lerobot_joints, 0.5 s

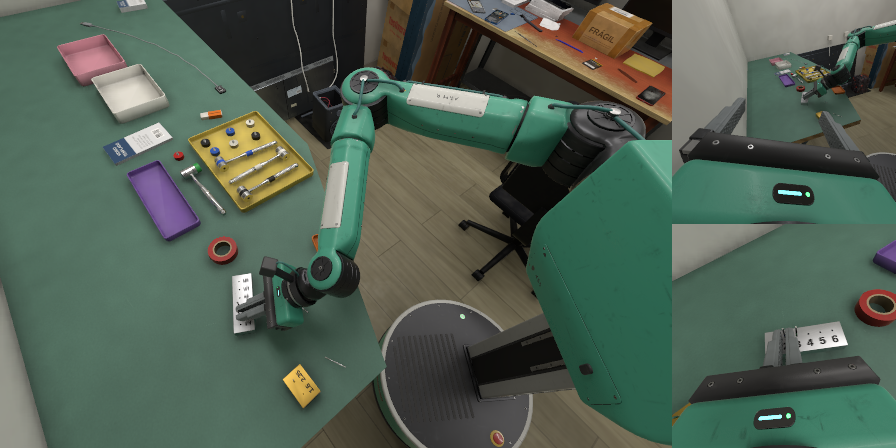R joints 80 33 -101 109 -161 68 90, 673 -76 918, 81 10 -57, 13 -99 1, 6. L joints 32 47 7 95 -62 80 -66, 600 376 1167, 36 -92 -13, -90 -30 -33, 110. Torso joints 624. Camera 546 107 1524, -9 -53 -84, -100 7 6
{"right_j1.pos": 80.4, "right_j2.pos": 32.6, "right_j3.pos": -101.1, "right_j4.pos": 109.5, "right_j5.pos": -160.8, "right_j6.pos": 68.1, "right_j7.pos": 89.7, "right_grip.pos": 5, "left_j1.pos": 32.4, "left_j2.pos": 47.2, "left_j3.pos": 6.7, "left_j4.pos": 94.8, "left_j5.pos": -62.2, "left_j6.pos": 80.3, "left_j7.pos": -66.0, "left_grip.pos": 100, "t1.pos": 624.3}

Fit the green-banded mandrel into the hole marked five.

{"right_j1.pos": 81.3, "right_j2.pos": 32.8, "right_j3.pos": -100.4, "right_j4.pos": 110.0, "right_j5.pos": -159.5, "right_j6.pos": 68.6, "right_j7.pos": 88.9, "right_grip.pos": 7, "left_j1.pos": 32.3, "left_j2.pos": 47.2, "left_j3.pos": 6.8, "left_j4.pos": 94.9, "left_j5.pos": -62.2, "left_j6.pos": 80.2, "left_j7.pos": -66.0, "left_grip.pos": 100, "t1.pos": 624.4}
